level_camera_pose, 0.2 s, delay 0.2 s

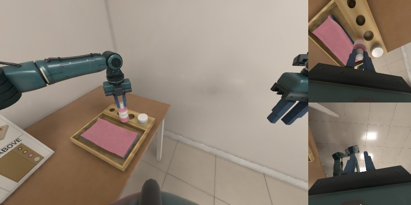R 345 220 214, -1 100 0, 99 1 -15, 26. L -159 339 425, 0 100 -1, 94 1 35, 21. Base. Camera 504, 0 61 79, 100 0 0
R586555303499600500599501485026 L460585356500600499594501535021 B500500500

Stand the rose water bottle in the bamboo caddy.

L466586367500600500594500534013
